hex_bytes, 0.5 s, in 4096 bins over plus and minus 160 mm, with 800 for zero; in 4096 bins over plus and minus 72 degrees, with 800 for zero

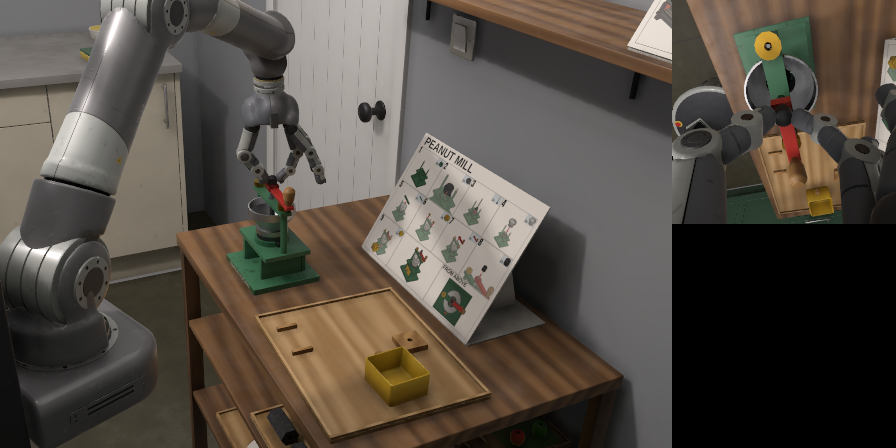R -108 626 1471, 3 100 1, 98 -4 21, 13, tips 0 -20 175, 30 95 176, 0 17 178, -30 94 176. Camera 855, 2 45 89, 100 -4 0

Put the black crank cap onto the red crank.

800800800800800800DAD80078D80D80080080080089D81B800800800
